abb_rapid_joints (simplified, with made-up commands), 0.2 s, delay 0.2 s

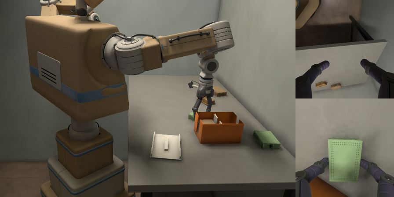R joints 106 28 -121 87 -66 14 147, 445 -275 28, 0 0 -100, 100 1 0, 61, tips 0 -40 146, 0 37 146. L joints 136 65 -115 138 -70 3 34, 374 310 176, 42 -17 -89, 60 79 13, 66, tips 0 42 146, 0 -41 147. Torso joints 440. Base. Camera -455 -868 533, 63 67 -38, 74 -68 3
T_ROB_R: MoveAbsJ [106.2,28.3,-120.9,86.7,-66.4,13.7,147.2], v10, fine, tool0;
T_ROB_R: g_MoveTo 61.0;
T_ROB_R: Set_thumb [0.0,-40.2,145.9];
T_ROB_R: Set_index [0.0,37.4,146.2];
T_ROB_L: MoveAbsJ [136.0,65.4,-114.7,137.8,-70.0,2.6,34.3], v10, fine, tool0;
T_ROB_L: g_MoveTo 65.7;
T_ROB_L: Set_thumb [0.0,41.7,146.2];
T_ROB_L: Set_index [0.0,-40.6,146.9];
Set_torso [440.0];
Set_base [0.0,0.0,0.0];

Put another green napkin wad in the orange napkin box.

T_ROB_R: MoveAbsJ [110.4,28.8,-119.2,87.8,-70.2,16.6,147.1], v150, fine, tool0;
T_ROB_R: g_MoveTo 42.0;
T_ROB_R: Set_thumb [0.0,-29.1,144.9];
T_ROB_R: Set_index [0.0,22.6,144.3];
T_ROB_L: MoveAbsJ [136.0,65.5,-114.7,137.8,-70.1,2.6,34.3], v10, fine, tool0;
T_ROB_L: Set_thumb [0.0,41.3,146.2];
T_ROB_L: Set_index [0.0,-41.0,146.9];
